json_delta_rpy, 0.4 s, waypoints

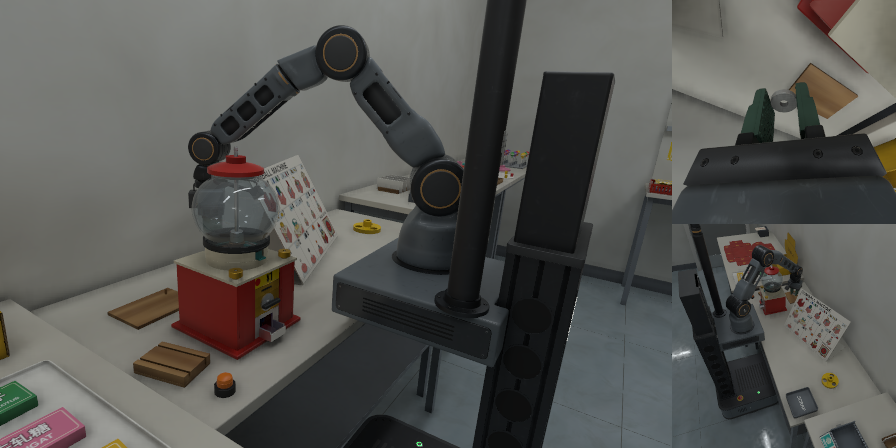R 501 197 152, -1 0 -100, -69 72 0, 27. Base. Camera -221 855 464, 50 -82 -29, -85 -53 5

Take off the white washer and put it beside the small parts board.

{"arm": {"position": {"x": 4.2, "y": -2.2, "z": -99.5}, "rotation": {"roll": -0.1, "pitch": -0.4, "yaw": 0.3}, "grip": 0.00}}
